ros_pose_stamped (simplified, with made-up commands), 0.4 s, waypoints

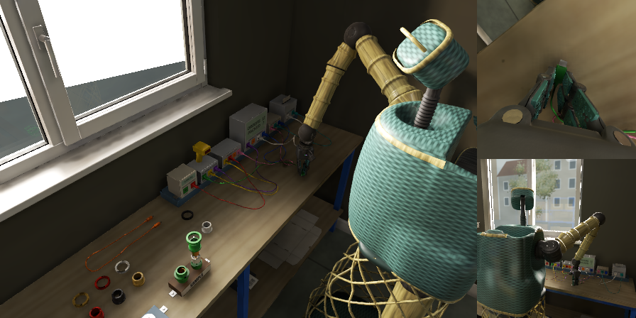R 554 -260 34, -1 0 -100, 71 70 -1, 16. Camera -107 1064 1162, 51 -62 -59, -77 -64 1
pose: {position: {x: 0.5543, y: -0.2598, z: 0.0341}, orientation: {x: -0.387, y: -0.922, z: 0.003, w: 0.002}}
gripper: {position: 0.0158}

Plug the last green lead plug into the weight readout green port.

pose: {position: {x: 0.5556, y: -0.2456, z: 0.1141}, orientation: {x: -0.512, y: -0.859, z: 0.001, w: 0.000}}
gripper: {position: 0.0000}
